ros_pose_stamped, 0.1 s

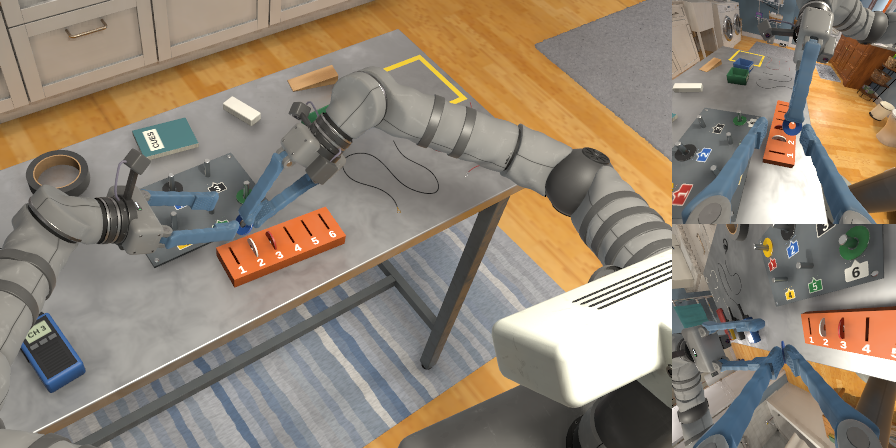R 595 81 130, -6 73 -69, 1 -69 -73, 2. L 607 133 138, 7 -90 -44, -99 -11 5, 52. Camera -58 352 1005, 52 -34 -78, -44 -89 10
right_pose: {position: {x: 0.5947, y: 0.0809, z: 0.1299}, orientation: {x: -0.918, y: -0.015, z: 0.025, w: 0.396}}
right_gripper: {position: 0.0022}
left_pose: {position: {x: 0.6067, y: 0.1335, z: 0.1379}, orientation: {x: 0.639, y: -0.557, z: 0.380, w: 0.370}}
left_gripper: {position: 0.0522}

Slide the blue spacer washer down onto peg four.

right_pose: {position: {x: 0.5940, y: 0.0824, z: 0.1304}, orientation: {x: -0.915, y: -0.015, z: 0.028, w: 0.402}}
right_gripper: {position: 0.0000}
left_pose: {position: {x: 0.5931, y: 0.1266, z: 0.1427}, orientation: {x: 0.609, y: -0.566, z: 0.393, w: 0.392}}
